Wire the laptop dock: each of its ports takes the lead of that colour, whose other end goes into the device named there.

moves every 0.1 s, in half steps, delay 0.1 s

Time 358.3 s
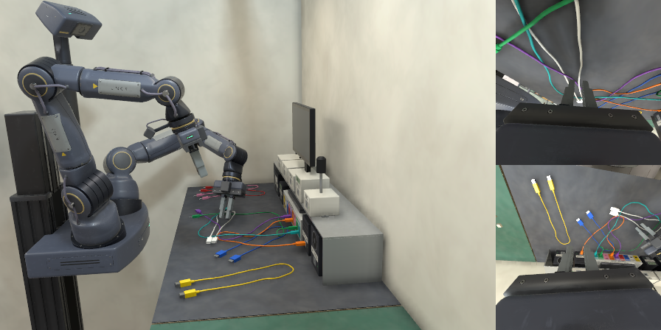C513 R466566513530595509472500596020e371500508 L472626590481587454593500463014e438558679

L498522501
L498516501
L497510500
L497504500
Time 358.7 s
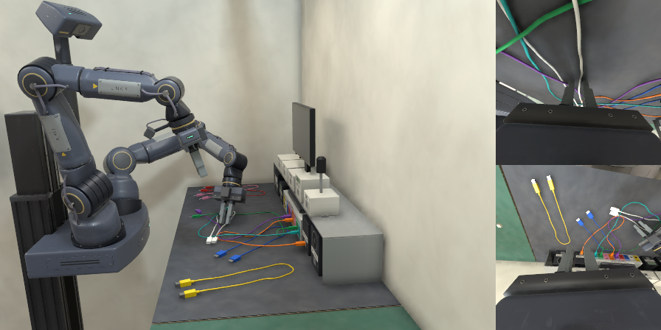C513 R466566513530595509472500596020e371500508 L472630590481587454593500463014e439561679

hold
L499500498500500500486
hold
hold
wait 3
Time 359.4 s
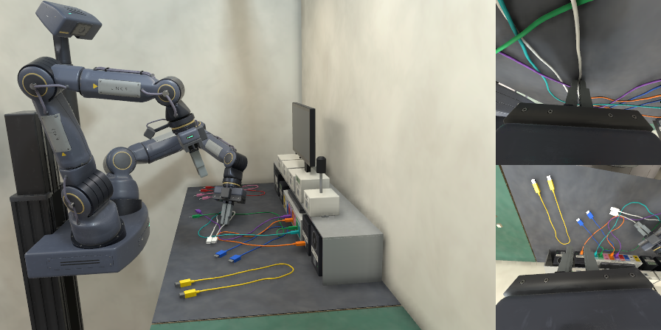C513 R466566513530595509472500596020e371500508 L472631590481587454593500463002e439561679

hold
hold
L503490515
L508476529
L513454540
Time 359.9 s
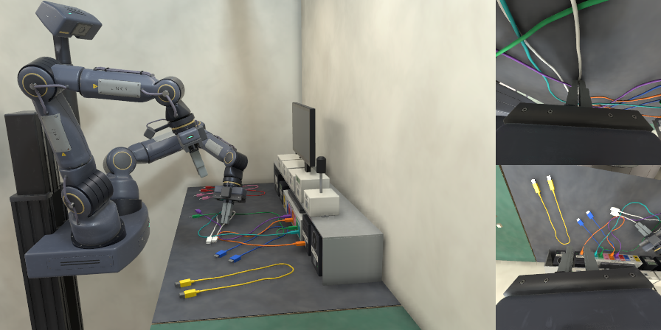C513 R466566513530595509472500596020e371500508 L473629592481587454593500463002e438561679

L516440540500498500500e478480521
L512440531500490500500
L508452519500480500500
L507460510500470500500
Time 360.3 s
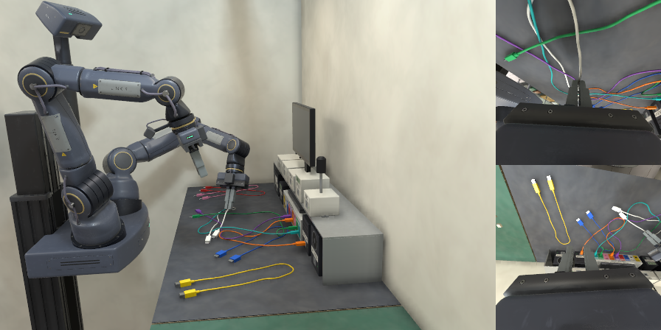C513 R466566513530595509472500596020e371500508 L476618599484587453595500468002e434556683

L506470505500464500500
L504476502500462500500
L504478502499462498500
L504476502499462498500
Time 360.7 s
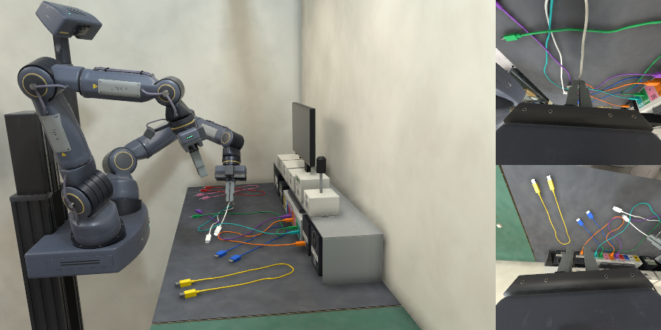C513 R466566513530595509472500596020e371500508 L477612600496587450600500493002e428548686

L504476502500462500500
L504478502500462500500e476464497
L505480504500462500500
L507480503500462500500
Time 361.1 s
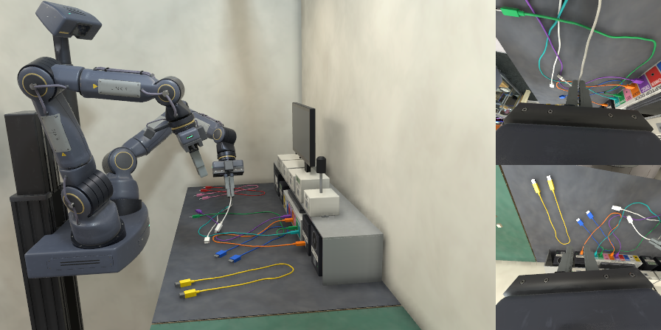C513 R466566513530595509472500596020e371500508 L478608600510587451598500520002e422540686

L507480503500462500500
L507482503500462500500
L508482504500462500500
L510482503500462500500
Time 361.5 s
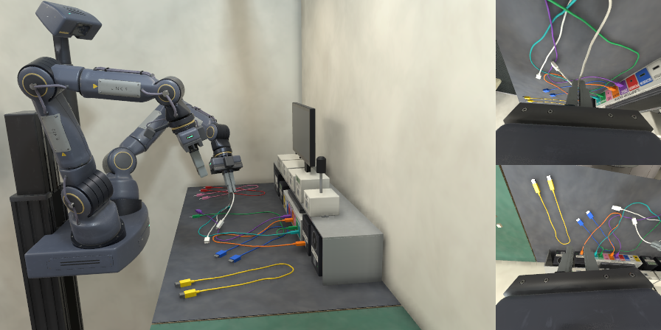C513 R466566513530595509472500596020e371500508 L480605601521587455590500543002e417530683

L511482505500462500500
L511484505502462499500
L512484504502462499500
L512484504499462498500
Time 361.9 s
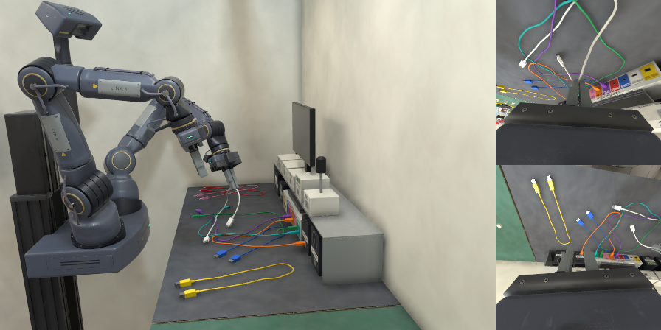C513 R466566513530595509472500596020e371500508 L483602602533587463575500566002e413521676

L513486505499462498500
L513486505500462500500
L515486504500462500500
L515488504500462500500e501486467
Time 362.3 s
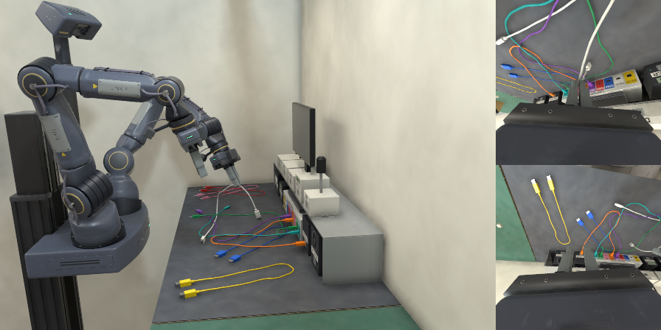C513 R466566513530595509472500596020e371500508 L486599603542586473554500584002e410515669

L513490505500462500500e505490469
L515490504500462500500
L516490506502462499500
L516492506502462499500
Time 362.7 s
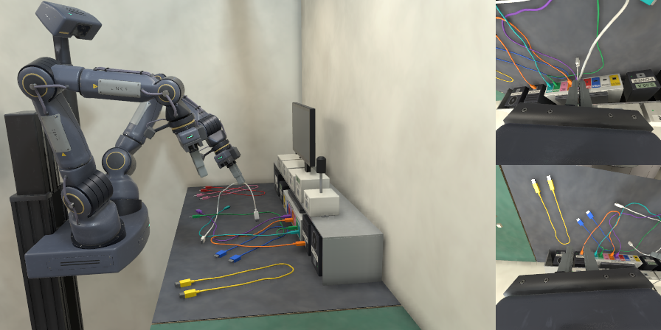C513 R466566513530595509472500596020e371500508 L490596603548587487526500597002e411512662

L516492506500462500500
L518492505500462500500
L518494505500462500500
L518496505499462498500
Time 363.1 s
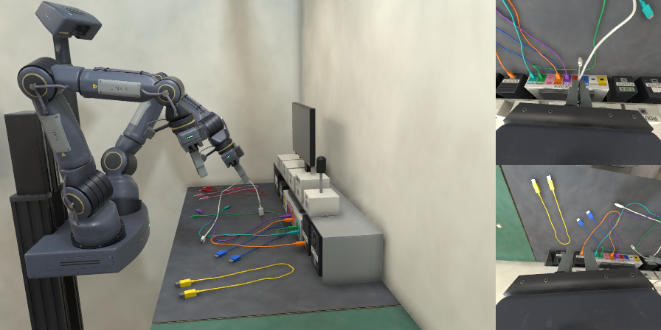C513 R466566513530595509472500596020e371500508 L494595604550587501498500600002e414511655

L518496505499462498500
L520496503500462500500
L522496504500462500500
L521496502500466500500
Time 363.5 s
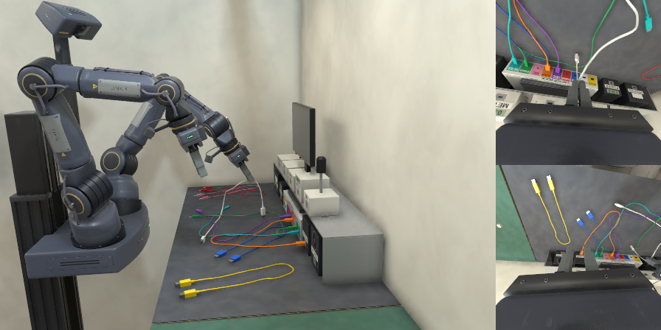C513 R466566513530595509472500596020e371500508 L498595605548587515470500596002e418512648

L514498502500474500500
L495508496500484500500
L475518488e504502492
L459528480e500498493
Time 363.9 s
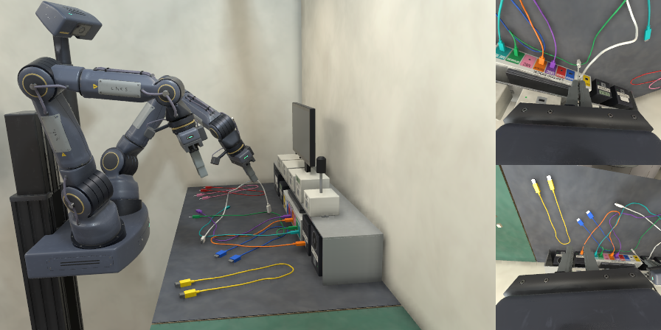C513 R466566513530595509472500596020e371500508 L500596605545587522455500589002e422514642

L452534477e497498490
L452538477e500498486
L453540479e501500484
L456544480500500500500e506502481
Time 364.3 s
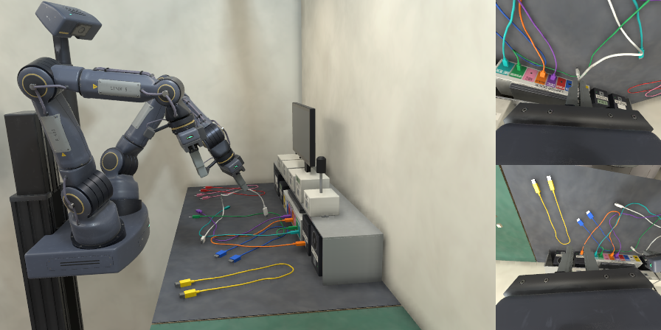C513 R466566513530595509472500596020e371500508 L491603600545587522456500590002e421513640

L457548481
L461548483
L464550484
L468552486
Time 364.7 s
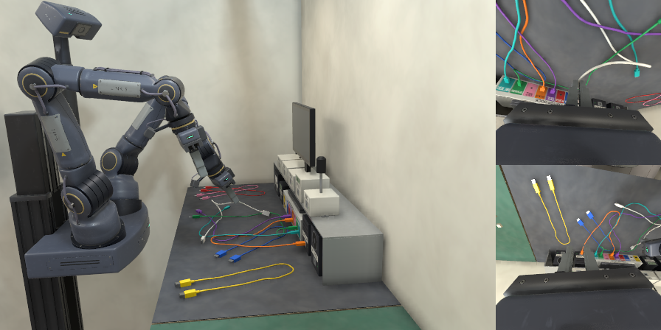C513 R466566513530595509472500596020e371500508 L482613596545587522456500590002e423514636

L471556486
L477552492
L481548494
L489536498
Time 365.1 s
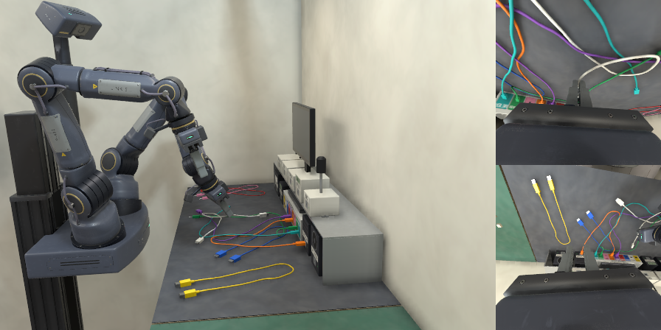C513 R466566513530595509472500596020e371500508 L477625593545587522456500590002e426517630

L492526499500500500512
L494514499
hold
hold
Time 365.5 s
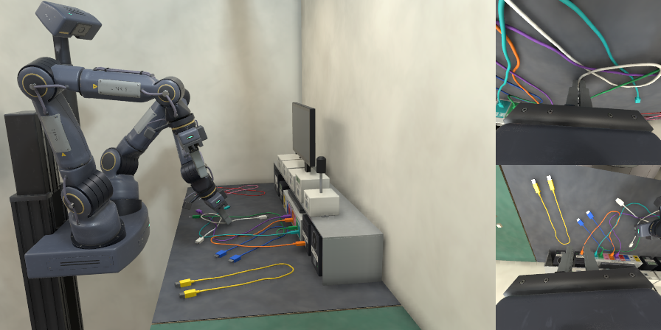C513 R466566513530595509472500596020e371500508 L476630593545587522456500590002e429519627

hold
hold
L498496501
L498484501
L498470501
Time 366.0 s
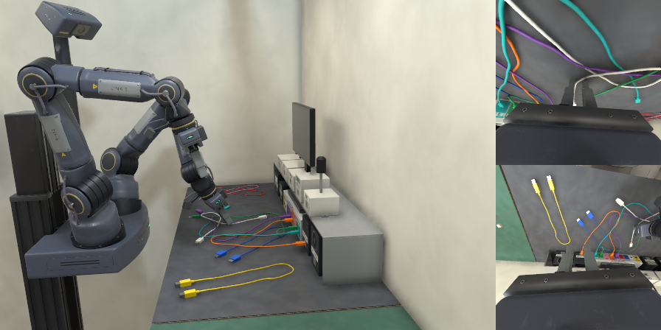C513 R466566513530595509472500596020e371500508 L476630593545587522456500590014e429519627

L498462501
L498464501
L498478501
hold
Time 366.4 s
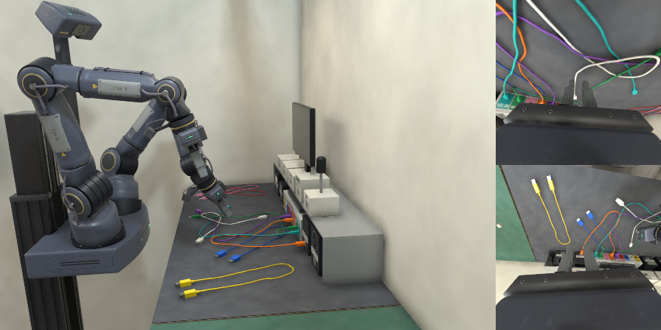C513 R466566513530595509472500596020e371500508 L476622593545587522456500590014e425516629

hold
L505478504e496496515
L516458508500500500515e491492526
L545456522500498500500
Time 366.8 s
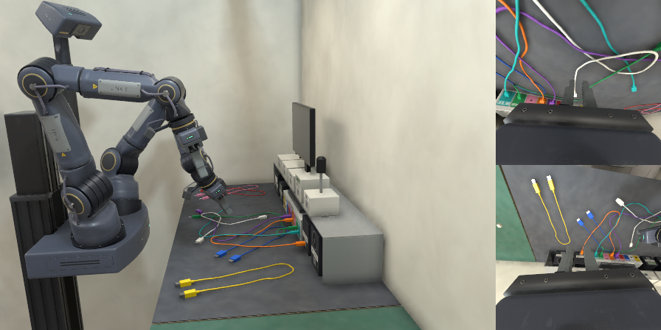C513 R466566513530595509472500596020e371500508 L477619593545587522456500590014e425516631

L571472535
L589488543500496500500
L590502544
L580512541499498498500
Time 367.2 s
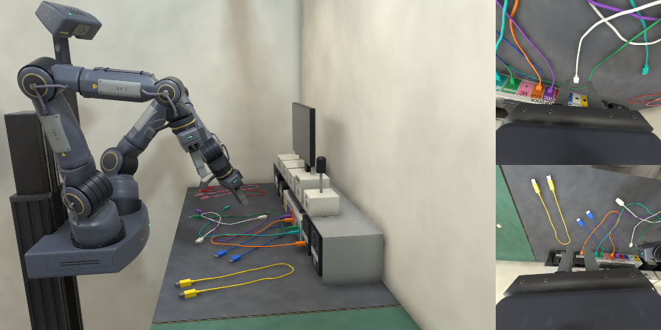C513 R466566513530595509472500596020e371500508 L492615600544587524454499589029e426517636

L565520533499498498500
L546528524
L524530513
L509518506
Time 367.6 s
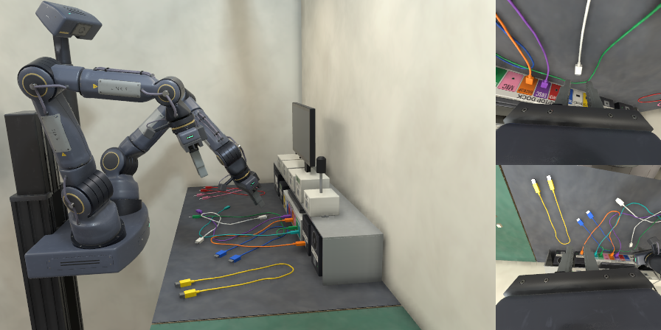C513 R466566513530595509472500596020e371500508 L505620606544587524453500588029e433523638

hold
hold
hold
hold
L485500493
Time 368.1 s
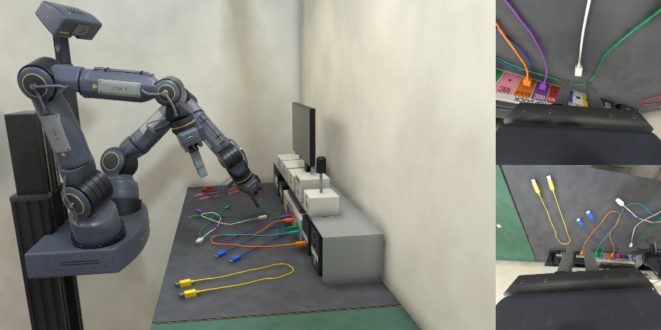C513 R466566513530595509472500596020e371500508 L506621607544587524453500588029e434525637

L474500487
L465500481500498500500e494494495
L465500481
L467500481
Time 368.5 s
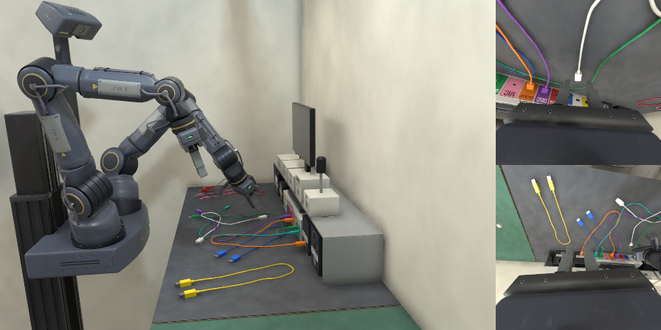C513 R466566513530595509472500596020e371500508 L500621604544587524452500588029e433523636

L474502487
L494510499
L514520510
L528526519
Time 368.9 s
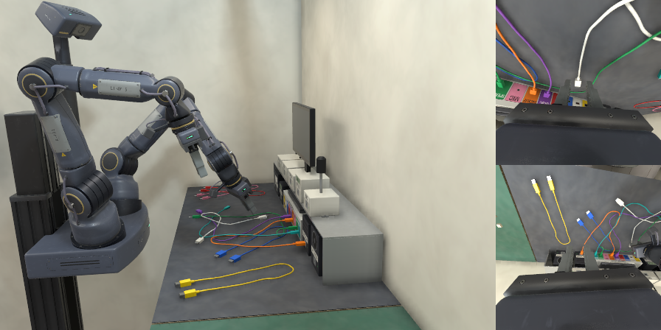C513 R466566513530595509472500596020e371500508 L497622601544587524452500588029e432523635

L529528521
L528524519
L523520515
L516514513
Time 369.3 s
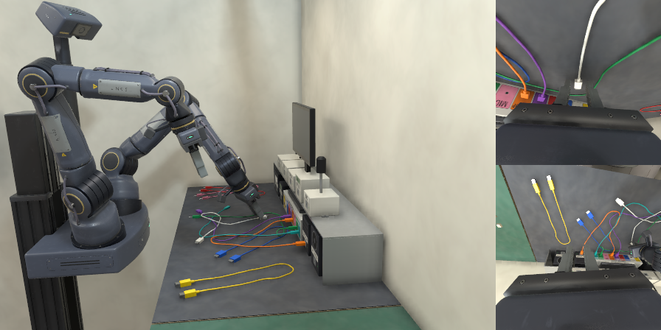C513 R466566513530595509472500596020e371500508 L504629605543587524452500588029e436527635

L510510507
hold
hold
L498498501500500500471
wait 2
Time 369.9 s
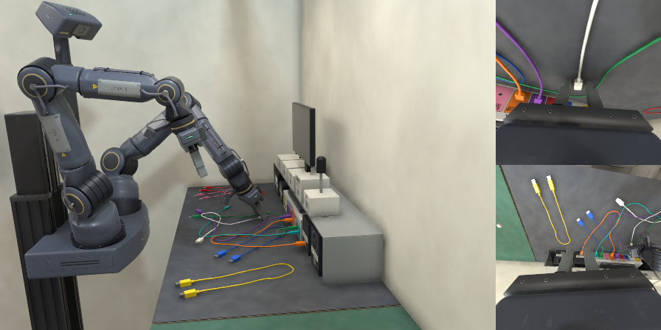C513 R466566513530595509472500596020e371500508 L506631607544587524452500588029e438529635

hold
hold
hold
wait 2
L489488495
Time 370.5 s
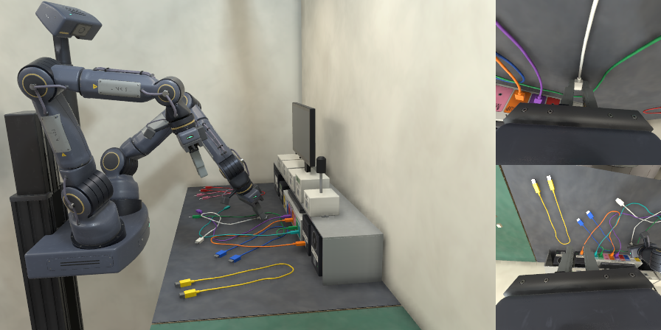C513 R466566513530595509472500596020e371500508 L506631607543587524452500588015e438529635

L478478489
L466466483
L462460481
L473450490
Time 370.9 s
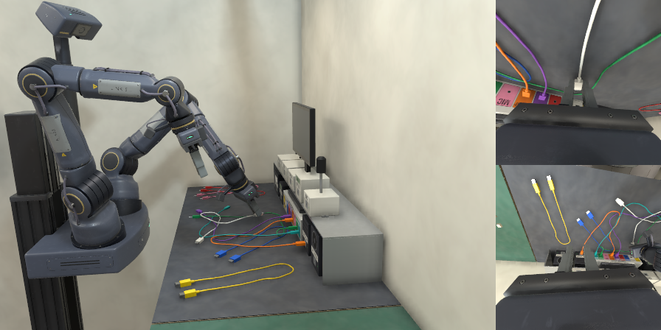C513 R466566513530595509472500596020e371500508 L502627604544587524452500588015e435526635

L486444505
L498438536500502500500
L502436565500506500500e462470561
L507450586499510498500e462476571
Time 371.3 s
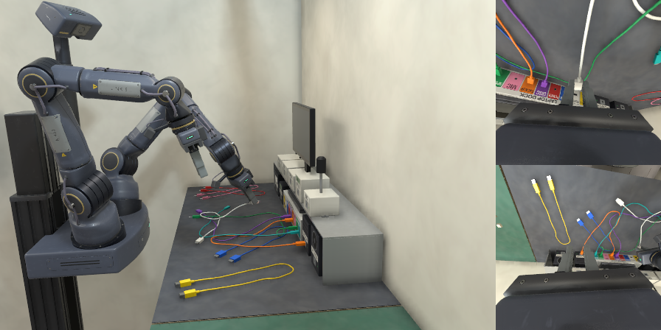C513 R466566513530595509472500596020e371500508 L499614607544587524453500588015e429520638

L513470598500512497500e464484570
L517488603502516499500
L517498603502516499500
L517504603500518497500
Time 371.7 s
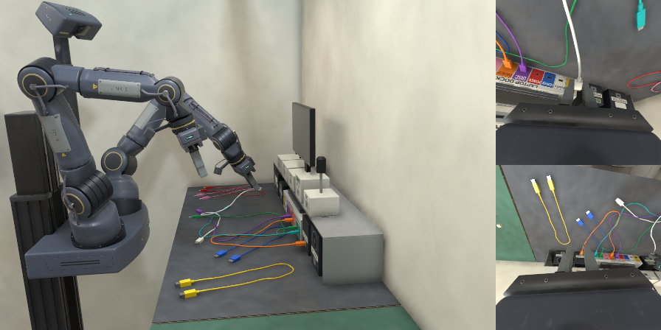C513 R466566513530595509472500596020e371500508 L502609627547586519462500593015e421516653

L518508605500518497500
L517512601502518499500
L519514604502518499500
L519516599500518497500
